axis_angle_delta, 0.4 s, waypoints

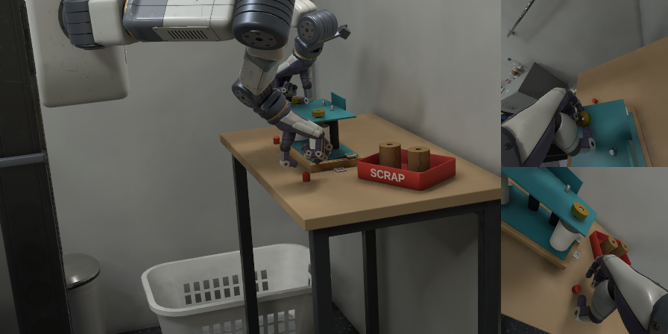R 482 -149 31, 0 0 -100, 100 -2 0, 22, tips 16 21 106, 17 73 108, 7 43 74, -10 40 66, -22 39 59. L 543 103 115, 0 0 -100, 42 -91 0, 19, tips 17 -23 107, 17 -70 108, 6 -43 74, -10 -41 66, -21 -39 60. Base. Camera -4 -1795 540, 21 94 -28, 97 -24 -8

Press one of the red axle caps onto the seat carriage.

right position: 0.0 0.0 0.0; thumb: 0.0 0.0 0.0; middle: 0.0 0.0 0.0; ring: 0.0 0.0 -0.1; little: 0.0 0.0 -0.1
left position: -0.1 -0.1 0.0; rotation: -0.02 0.02 -1.00 2.1; gripper: 1.1; thumb: 0.1 -0.5 0.0; index: 0.1 0.5 0.0; middle: 0.0 0.0 0.0; ring: 0.0 0.0 0.0; little: 0.0 0.0 0.0
base: 0.0 0.0 0.0
